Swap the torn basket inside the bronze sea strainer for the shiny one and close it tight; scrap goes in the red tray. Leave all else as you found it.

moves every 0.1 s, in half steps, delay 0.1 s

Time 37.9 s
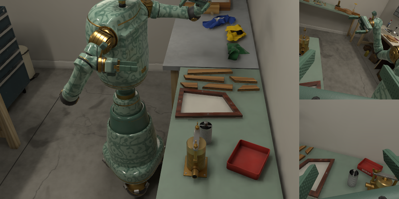C536 R471671553599516502508464407110e382720578 L538647650447523419415486551110e553689739

hold
B502498500
B506491499
L500500497 B512483497
B517474495
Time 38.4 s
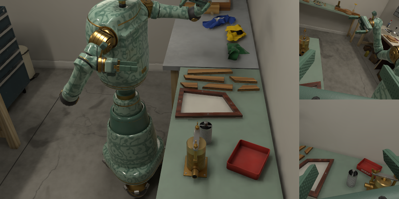C536 R471670551599516502508464407110e383720576 L539647648446523419416486552110e553689738

B522468494
B526463494
B528459493
B528458493
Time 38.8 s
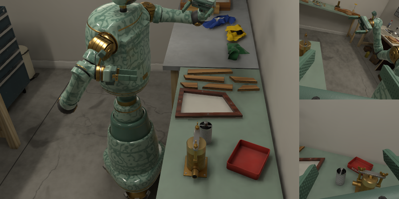C536 R471671533599516500506464407110e383720562 L540647628445523420416486553110e556689720

B528459493
B526461493
B523466494
B519473496
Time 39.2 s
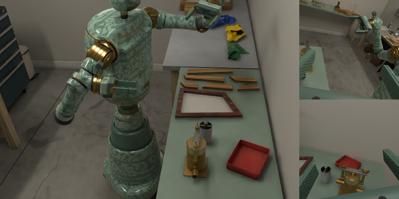C536 R471671513599516498504464407110e383720542 L542647607443523421418486555110e560689696

B513481497
B507489498
hold
R498496506
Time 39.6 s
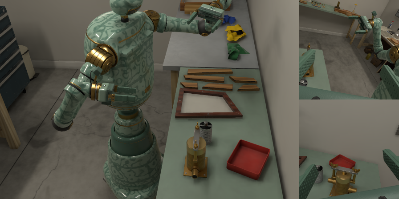C536 R471671502599516498503464407110e383720532 L542647595443523421418485556110e562689684

hold
hold
hold
hold
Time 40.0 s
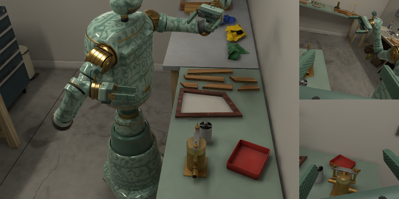C536 R471671502599516497503464407110e383720532 L542647595443523421418486555110e562689684

hold
hold
R502498501
R505494504500496497500
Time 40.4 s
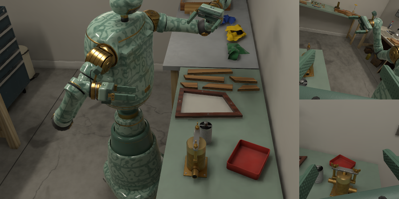C536 R471671502599516497503464407110e383720532 L542647595443523421418486555110e562689684

R508488509498494493500
R513482513497490490500e503496492
R519474518497486488500e501490488
R521466522498484483500e505490486
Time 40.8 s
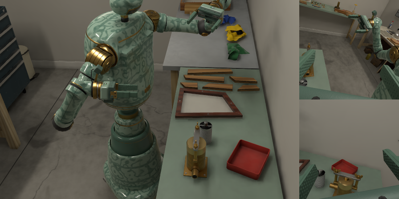C536 R473668504599512502506463407110e384720530 L542647595443523421418486555110e562689684

R523460523498482480500e509492485
R523454526500480477500e510488480
R526448525501480473500e510488480
R524442524503480470500e514486478
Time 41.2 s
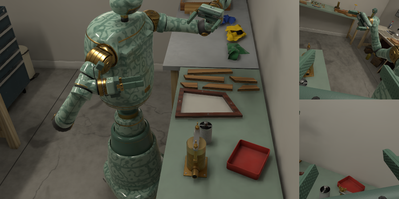C536 R479659509599496517514460409110e386718527 L542647595443523421418486555110e562689684

R522438520507480468500e516484477
R523432513512482469500e515480474
R523432503516486467500e518478474
R525432491521490466500e515476474
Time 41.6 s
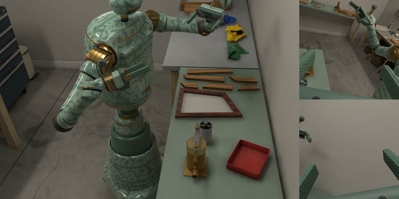C536 R484645513592473529517462409110e389714521 L542647595443523421418486555110e562689684

R526436477528494471500e515474474
R531444461532500475500e518472474
R537454445536508480500e515468474
R544470428543514488500e514466475
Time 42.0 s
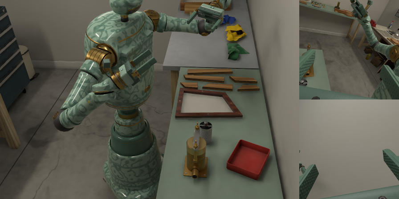C536 R491633507583449523513478403110e392708515 L542647595443523421418486555110e562689684

R551490415545518497500e516466477
R556512402548524507500e514466478
R558536393552528515500e513466480
R553560389558528520500e514470483
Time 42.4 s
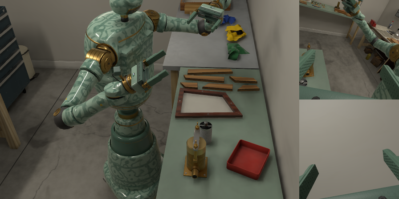C536 R502632488584447492498511401110e396700510 L542647595443523421418486555110e562689684

R550582394564526525500e519480485
R544588408574518522500e531496486
R545584436581508513500e545512487
R552562475583496501500e560522488
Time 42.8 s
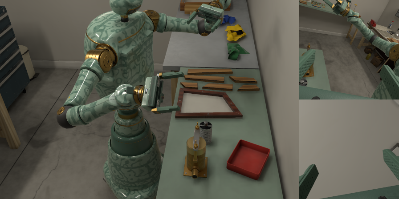C536 R511646468587469461480549415110e400696507 L542647595443523421418486555110e562689684

R565542508579486493500e574524489
R579532531576482493500e581518490
R587540545573480504500e584504490
R595560554571480517500e586492491
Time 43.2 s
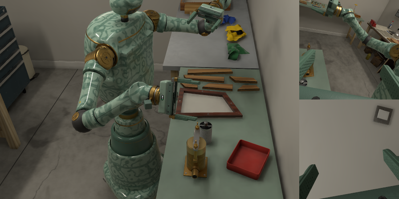C536 R527658468590495457487591462110e415701504 L542647595443523421418486555110e562689684

R594590558567482534500e583480491
R581616558562486551500e579470493
R560630557556488561500e572464495
R531630552547492567500e564458496
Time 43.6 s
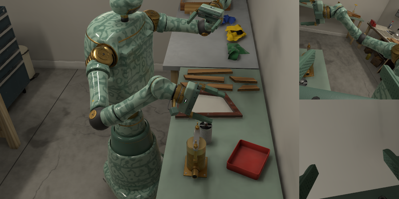C536 R545680480589538474462592505110e433697503 L542647595443523421418486555110e562689684

R506618545537494567500e552456498
R486596537528496565500e548454500
R471574528522498563500e546454503
R462556519516500558500e542456505
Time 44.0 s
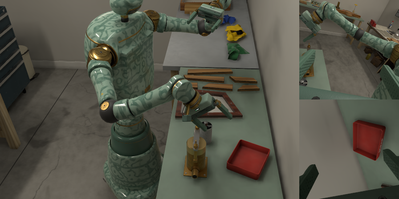C536 R545703488560579492424560525110e445688502 L542647595443523421418486555110e562689684

R459538511511500551500e532452505
R456524504508500545500e529456505
R456510498506502541500e525462507
R458502495503502535500e521464506
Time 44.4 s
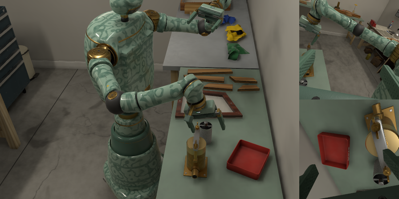C536 R536711490528596499408527530110e452679503 L542647595443523421418486555110e562689684

R463496492502502530500e518466506
R467492490500502526500e515470507
R472490491500502520500e514478505
R476490492499502514500e508484503
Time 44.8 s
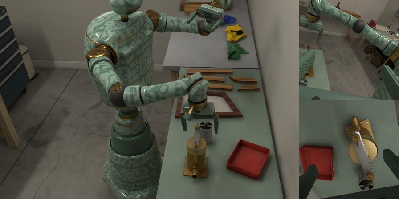C536 R529710488507600500405507532110e456672504 L542647595443523421418486555110e562689684

R482490494499502512500e505486504
R488494496499502507500e506488502
R494496498
R498498499499500502500
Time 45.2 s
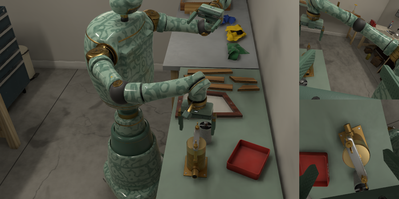C536 R526708487501600500406500533110e457669505 L542647595443523421418486556110e561689684

hold
R499498502500500500500
R499498502
R493502499500500500460
R480510500500500500460
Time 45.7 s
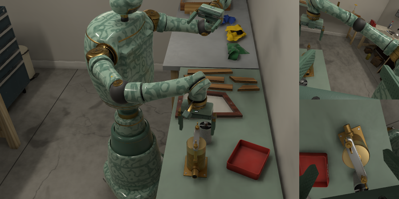C536 R525708487500600500406500533110e457668505 L542647595443523421418486555110e561689684

R464524500500500500460
R448544498500502500470
R447554497
R461550498
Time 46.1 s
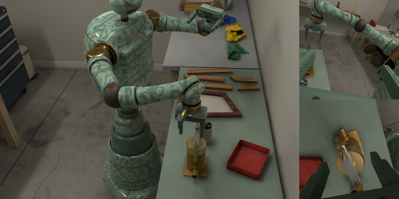C536 R519714486500600500406500533070e449672502 L543647595443523421418486556110e561689684

R480544500
R494540501
R499530502
hold
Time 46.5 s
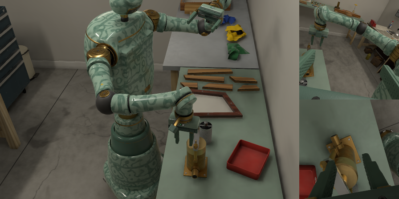C536 R513724486500600500406500534044e443677501 L542647595443523421418486555110e561689684

hold
hold
hold
R500500500
R501500498
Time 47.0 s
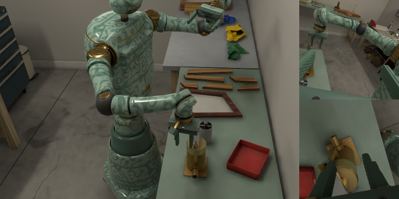C536 R513726486500600500406500534044e443678501 L542647595443523421418486556110e561689684

R513500480
R527498462
R544498483
R554498519
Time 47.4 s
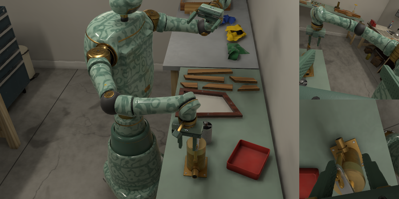C536 R517726481499600500406499533044e448678502 L542647595443523421418486555110e561689684

R539500554
R512498570
R474496556
R446496524
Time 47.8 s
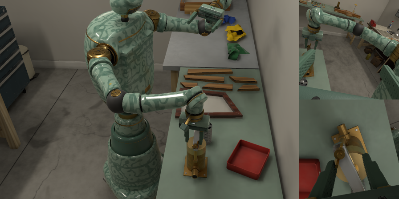C536 R524726490499600499406500534044e453678503 L543647595443523421418485555110e561689684

R442498483
R455500447
R489500433
R522500439500502500500
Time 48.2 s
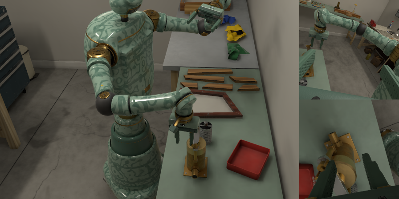C536 R513726487500600500406500533044e443678500 L542647596443523421418486555110e561689684

R548498477
R558498517
R542498550
R514498569
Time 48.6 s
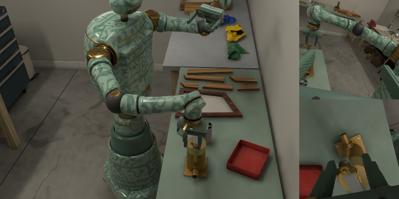C536 R522726484500600500406499534044e453678503 L542647595443523421418486556110e561689684

R477498558
R449496529
R443498486
R452498450
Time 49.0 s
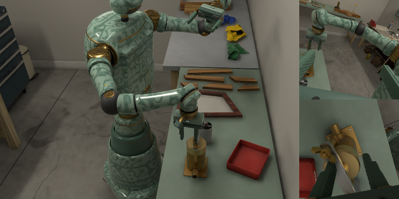C536 R517725493501600499406501534045e447678501 L543647595443523421418486556110e561689684

R486498436
R521500438
R549500472
R557498511
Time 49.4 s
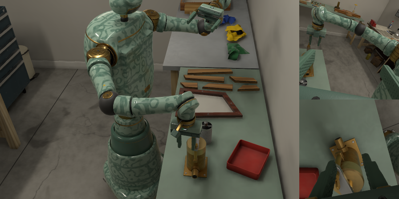C536 R516725481500600500406500534044e446678501 L542647595443523421418486555110e561689684

R542498548e531492509
R516498571
R480496561
R450496532
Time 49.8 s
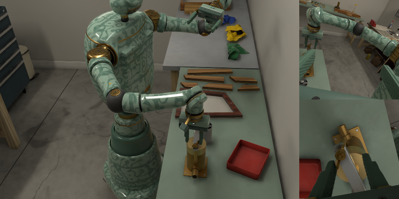C536 R523725491500600499406500534045e453677503 L543647595443523421418486556110e562689684

R443498489
R451500452
R484500436
R515500435
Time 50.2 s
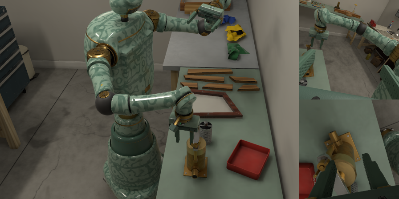C536 R513725487501600500406501534044e443677500 L542647596443523421418486555110e561689684

R545500469
R558498507
R544498547
R520498569
